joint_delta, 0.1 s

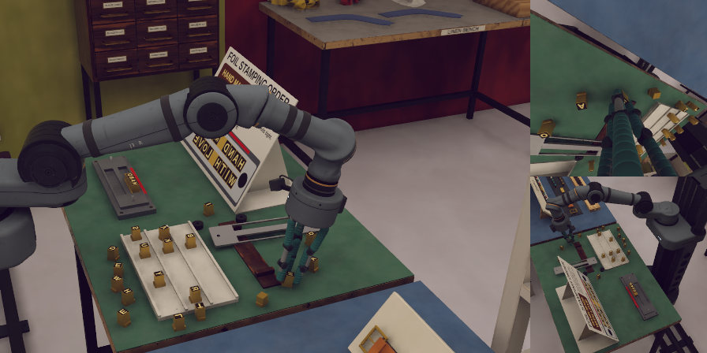R joints 22 -5 66 51 -27 92 -25, 615 -181 15, -23 8 -97, -34 -94 1, 21. Torso joints 742. Base. Camera 80 -1230 853, 37 81 -47, 91 -40 2

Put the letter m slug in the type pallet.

R499500501498500501500495 B500500500
